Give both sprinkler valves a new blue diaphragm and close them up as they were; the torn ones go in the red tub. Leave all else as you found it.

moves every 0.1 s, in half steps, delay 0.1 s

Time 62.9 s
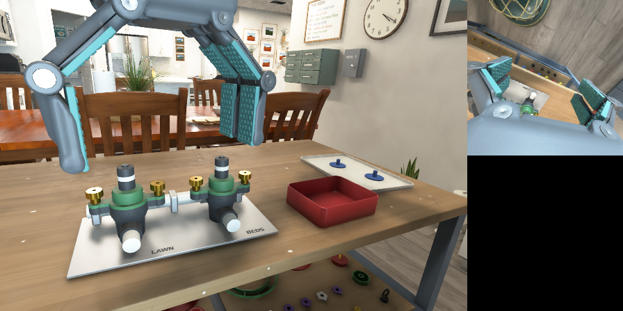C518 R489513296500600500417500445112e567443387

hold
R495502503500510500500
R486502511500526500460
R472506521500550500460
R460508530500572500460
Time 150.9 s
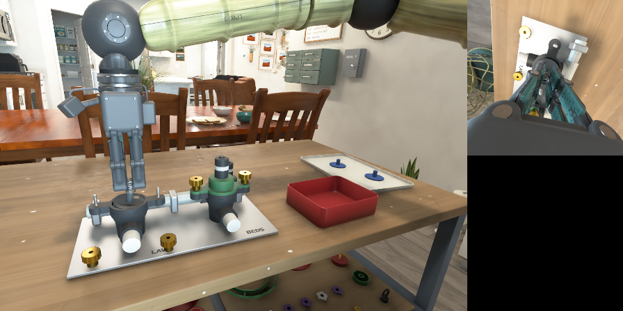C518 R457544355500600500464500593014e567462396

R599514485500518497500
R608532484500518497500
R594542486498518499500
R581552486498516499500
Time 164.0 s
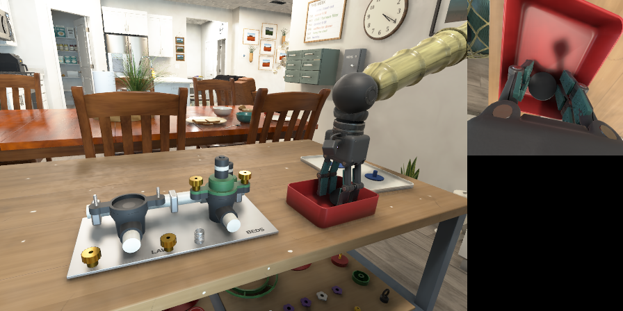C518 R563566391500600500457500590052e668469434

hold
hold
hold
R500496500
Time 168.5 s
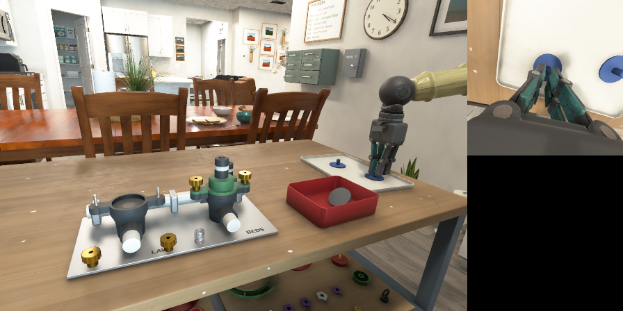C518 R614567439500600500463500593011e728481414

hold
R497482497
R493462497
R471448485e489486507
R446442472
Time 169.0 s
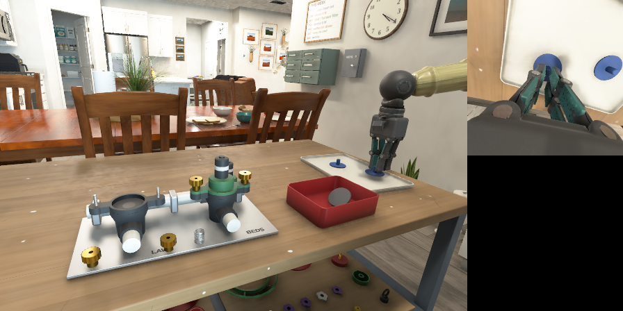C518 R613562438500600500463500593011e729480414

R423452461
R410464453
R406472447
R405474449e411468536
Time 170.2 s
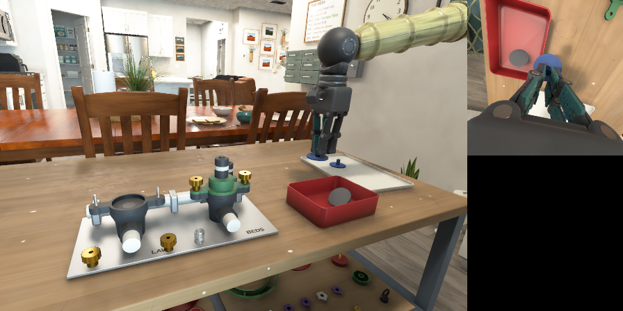C518 R556542408501600500463501593011e673459431

R403474448502500501500e397476497
R405476449
R405476449
R405476449
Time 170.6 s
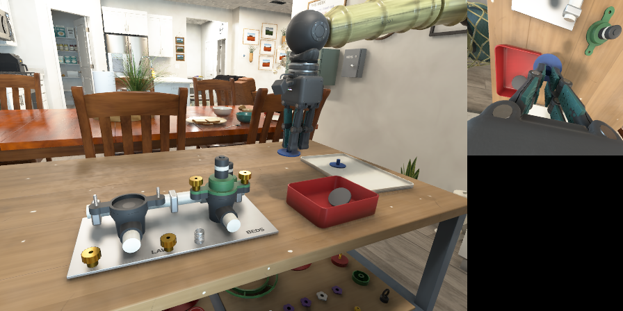C518 R535536397501600500463500593011e650453430

R405476449
R405476449
R407476450e408492474
R407474450e407496471
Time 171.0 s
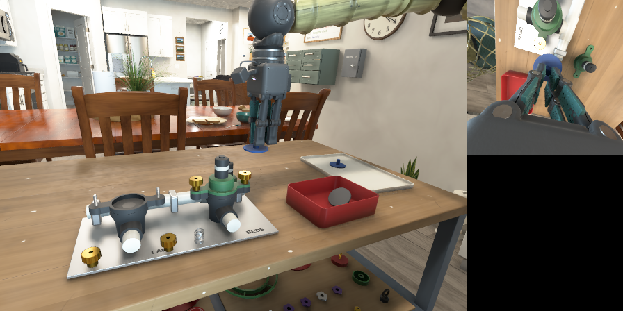C518 R514531386501600500463500593011e627449425

R407476450
R405476449
R405476449
R405476449
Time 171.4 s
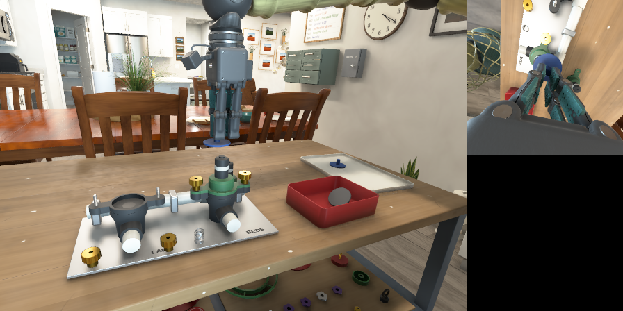C518 R494526375501600500463500593011e606448418

R407476450
R405476449
R405482449
R409492450
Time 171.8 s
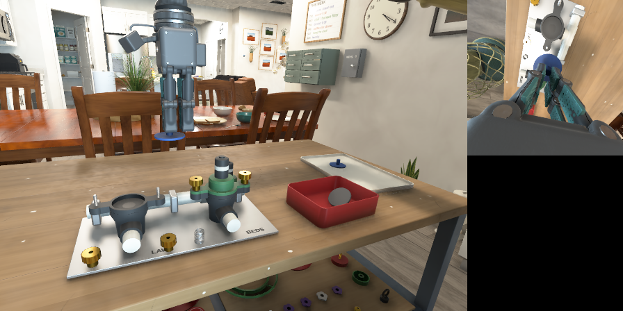C518 R473521364501600500463500593011e587447406

R425518460
R446548472
R472578487
R490596497
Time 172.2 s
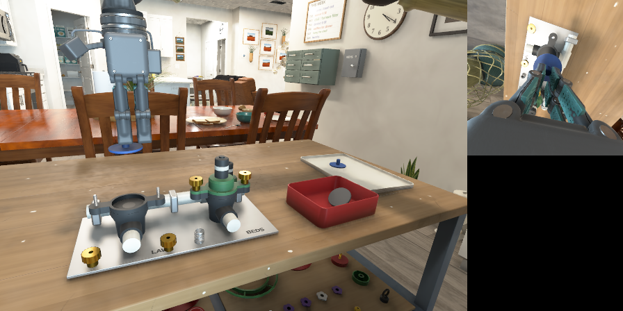C518 R458527356501600500463500593011e571452396

R500588500
R503568500
R503542500
R502524501
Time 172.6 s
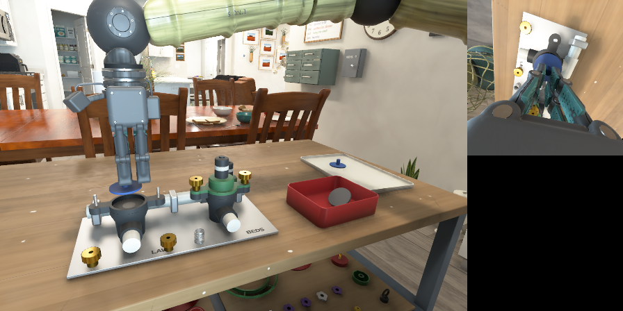C518 R458544356500600500463500593011e568460397

R500514503
R500510500
hold
hold
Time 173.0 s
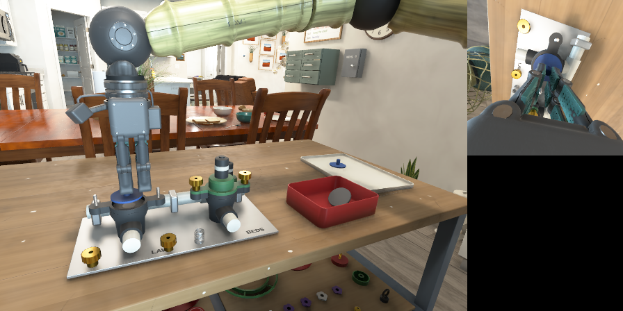C518 R458547356500600500463500593011e567462397

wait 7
R502500501
hold
hold
R501500498
hold
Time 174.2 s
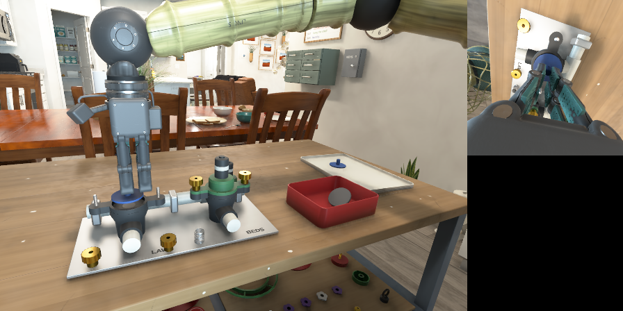C518 R458547357500600500463500593011e567462397

R500500500
R500502500
R501506498
R501508498
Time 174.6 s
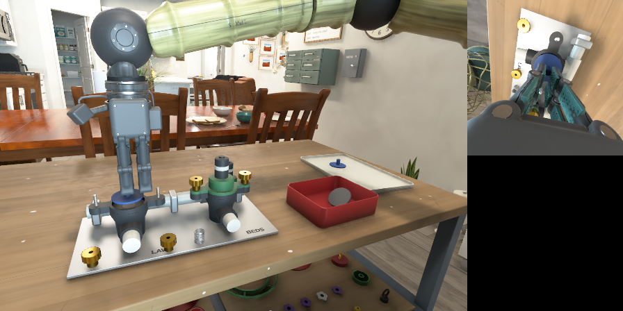C518 R458547356500600500463500593011e567463397

R500508500
R500508500
R500510500
R500510500
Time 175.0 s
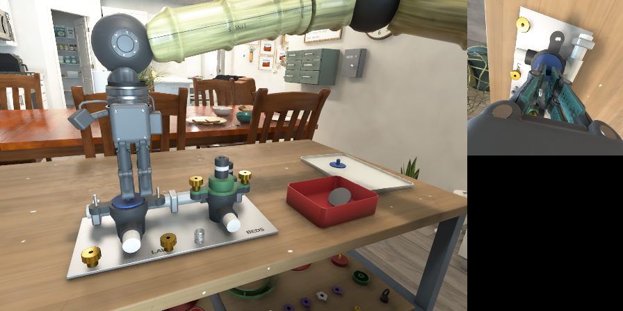C518 R458549356500600500463500593011e567463397

R500510500
hold
hold
hold
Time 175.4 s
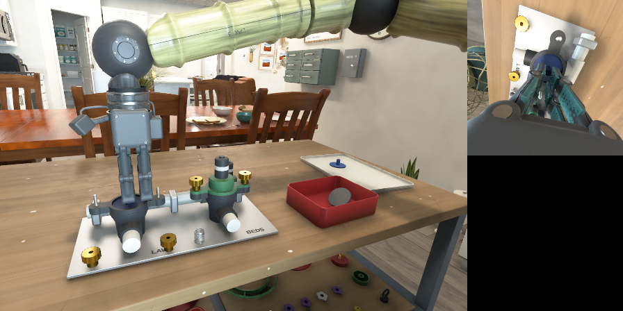C518 R458551356500600500463500593011e567465398

R501498498499500502513
hold
R500500500500500500500
hold
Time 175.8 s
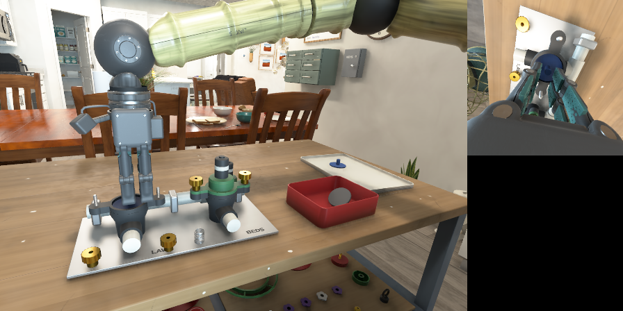C518 R459551356500600500463500593024e567464398

R500492500
R500474500
R514464496500502500506
R536468491500508500500
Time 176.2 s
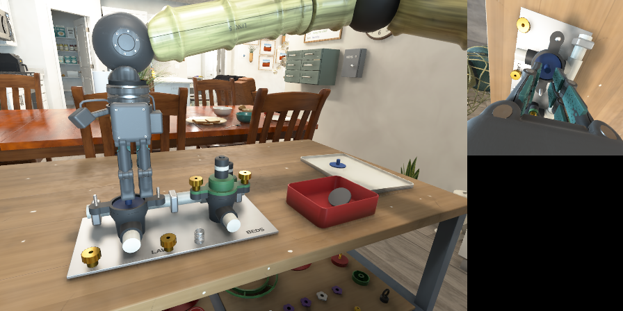C518 R459547356500600500463500593024e568463398

R564482488500514500500
R585496484500518500500
R596512480498520499500
R593524480498518499500
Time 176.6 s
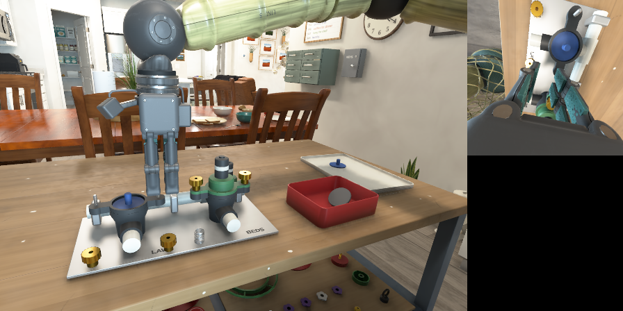C518 R473545353499600500474499596030e576456403

R573536482498514499500
R544544490500510497500
R519548495
R505544497
